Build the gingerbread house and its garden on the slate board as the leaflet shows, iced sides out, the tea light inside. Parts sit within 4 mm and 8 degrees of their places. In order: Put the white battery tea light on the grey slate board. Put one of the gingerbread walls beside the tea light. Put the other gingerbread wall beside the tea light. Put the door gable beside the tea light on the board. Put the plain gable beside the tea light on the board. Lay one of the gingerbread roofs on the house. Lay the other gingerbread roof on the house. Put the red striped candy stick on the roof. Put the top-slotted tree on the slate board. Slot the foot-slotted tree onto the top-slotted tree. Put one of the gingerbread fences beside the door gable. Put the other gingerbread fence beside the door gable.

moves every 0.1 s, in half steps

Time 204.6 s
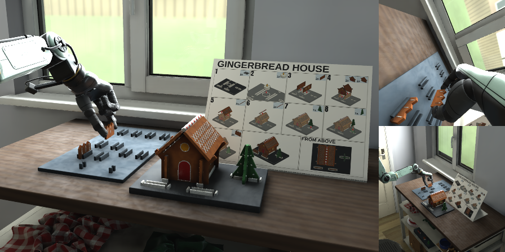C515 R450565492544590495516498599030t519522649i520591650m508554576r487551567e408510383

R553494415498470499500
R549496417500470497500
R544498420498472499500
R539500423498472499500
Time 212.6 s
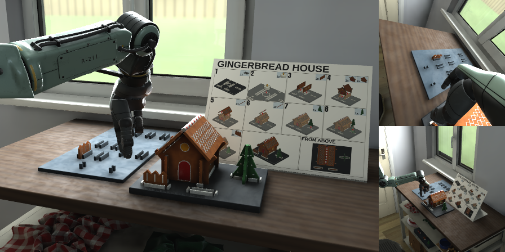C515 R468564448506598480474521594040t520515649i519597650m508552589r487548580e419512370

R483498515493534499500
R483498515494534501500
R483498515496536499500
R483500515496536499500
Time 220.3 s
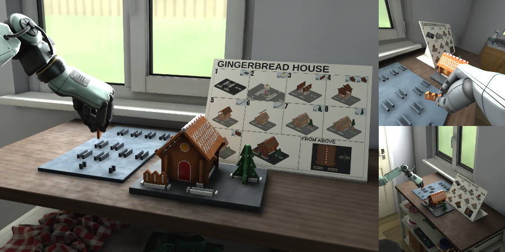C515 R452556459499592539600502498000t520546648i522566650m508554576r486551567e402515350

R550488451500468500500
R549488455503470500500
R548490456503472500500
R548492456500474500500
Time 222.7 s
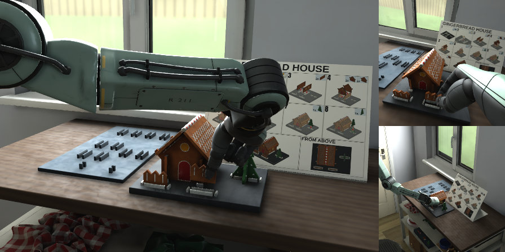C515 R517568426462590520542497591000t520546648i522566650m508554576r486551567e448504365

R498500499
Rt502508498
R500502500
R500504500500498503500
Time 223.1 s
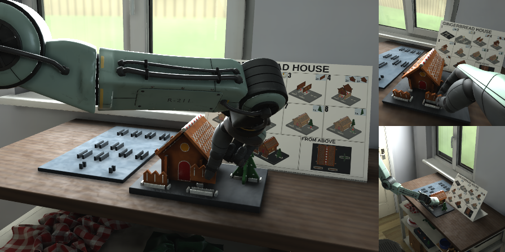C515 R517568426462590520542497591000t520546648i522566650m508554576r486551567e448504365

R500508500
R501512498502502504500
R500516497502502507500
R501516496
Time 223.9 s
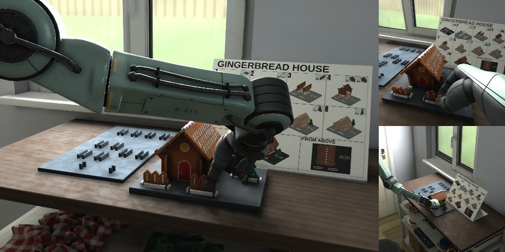C515 R518573426458588521542498591000t520546648i522566650m508554576r486551567e452501365

R496500502498500490500
R494502501497500487500
R494504501497500487500
R496502502498500490500
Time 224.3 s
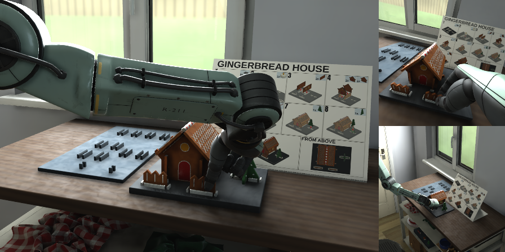C515 R517574426466592519542496591000t520546648i522566650m508554576r486551567e447504365

R496500502
hold
hold
Rt502508497
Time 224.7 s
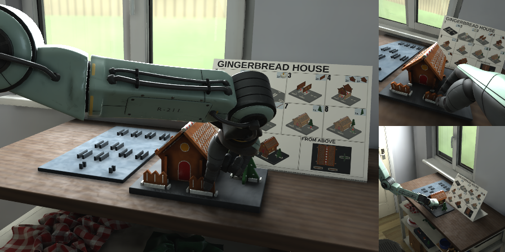C515 R517574426468593519542496591000t520546648i522566650m508554576r486551567e445505365

Rt501504499i500495499
Rt500499500i500501500
hold
Rt500499500
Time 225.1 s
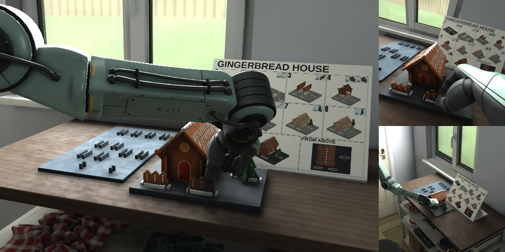C515 R517574426468593519542496591000t520545649i522567651m508554575r486551567e445505365

Ri500501500
Rt500499500
Rt500495500i499506500m500500502r500499501
Rt500495500m500499506r500498506
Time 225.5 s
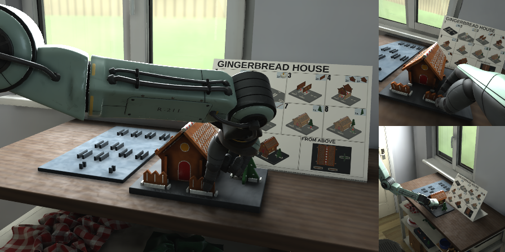C515 R517574426468593519542496591000t520543649i522570650m508554576r486551567e445505365

Rm500499505r500499507
Rm500499508r500499507
Rm500501505r500499506
Rm500501505r500499505
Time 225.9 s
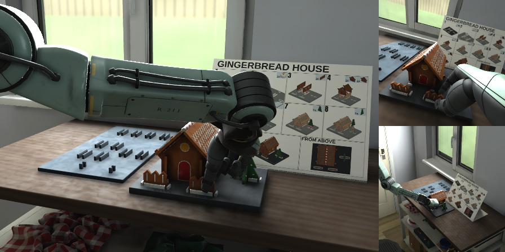C515 R517574426468593519542496591005t520539649i521574650m508553585r486549576e445505365

hold
Rm500500502
Rm500500502
R503496500t500496500i499503500
R506492499t500493500i499507499m500499502
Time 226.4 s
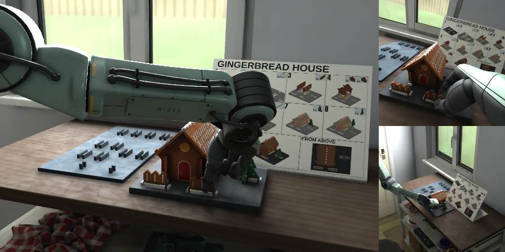C515 R517574426468593519542496591006t520538649i521574650m508553589r486549579e446505365

R508480496t500491500i499509499
R511464493t500493500i499507500
R504448488
R494436479
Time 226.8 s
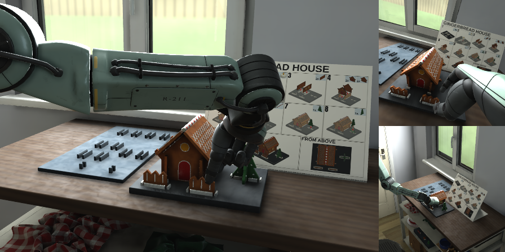C515 R519568425468593519542496591019t519529649i520583650m508552590r486549579e446505364

R477432471
R458430466
R447434467
R444440470
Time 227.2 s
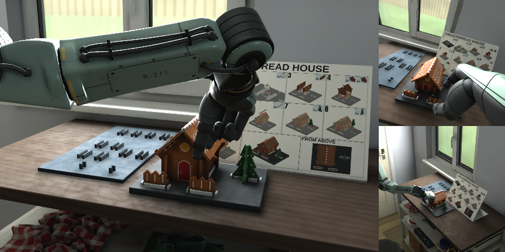C515 R511551417469593519542496591020t519529649i520584650m508552590r486549579e436509360

R455454476
R469470485
R483484492
R494494498
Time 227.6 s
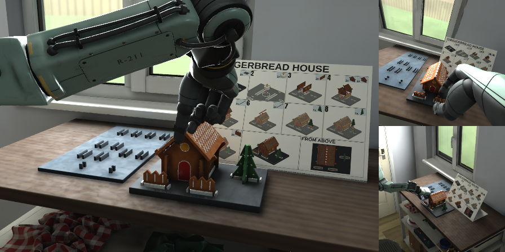C515 R504543413469593519542496591020t519529649i520584650m508552590r486549579e430511359

hold
hold
hold
hold
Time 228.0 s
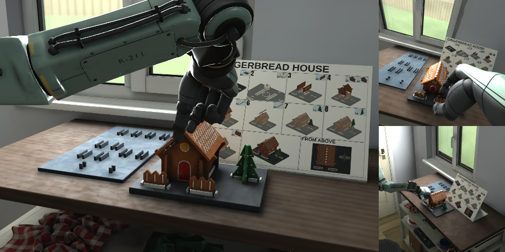C515 R503543413468593519542496591020t519529649i520584650m508552590r486549579e431511359

hold
hold
hold
hold
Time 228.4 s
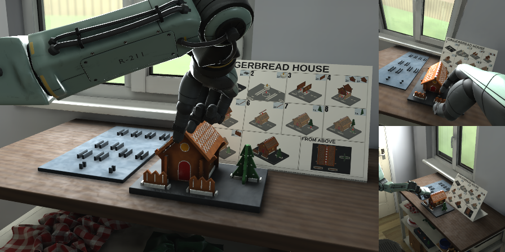C515 R503543413468593519542496591020t519529649i520584650m508552590r486549579e431511359

hold
hold
hold
hold
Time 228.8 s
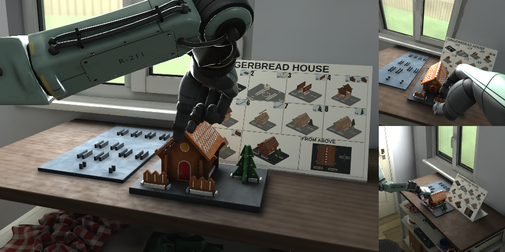C515 R503543413468593519542496591020t519529649i520584650m508552590r486549579e431511359

done
